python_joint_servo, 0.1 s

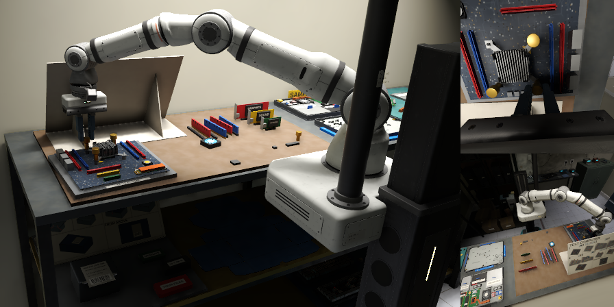R joints -47 65 46 1 68 -137, 558 545 937, 0 1 -100, -8 100 1, 18. Torso joints 554. Base. Camera -696 832 1430, 78 -48 -39, -50 -86 6
arm.servo_j([-0.828, 1.133, 0.810, 0.011, 1.190, -2.394])
arm.gripper.move(0.018)
torso.move(0.554)
base.move(0.000, 0.000, 0.000)

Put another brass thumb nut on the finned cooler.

arm.servo_j([-0.827, 1.139, 0.804, 0.013, 1.193, -1.936])
arm.gripper.move(0.013)
